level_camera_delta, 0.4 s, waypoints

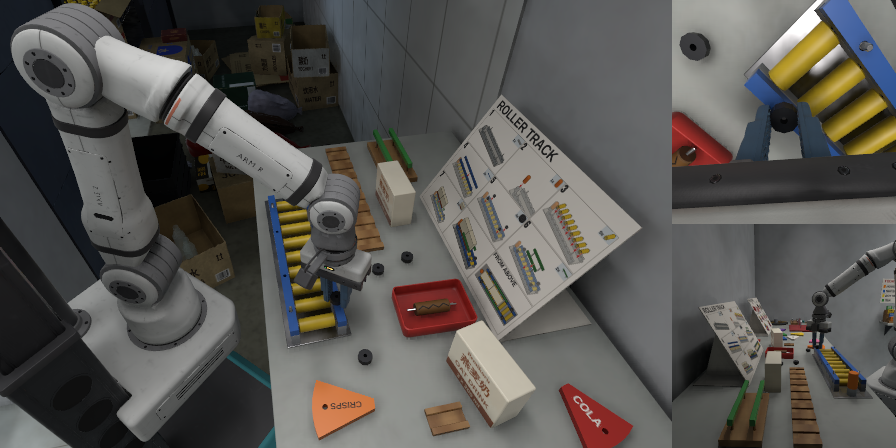R -5 619 453, 1 100 -1, -90 1 43, 23. Base. Camera 683, -1 69 72, 100 1 0

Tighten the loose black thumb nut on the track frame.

R501500500501603499493 B500500500
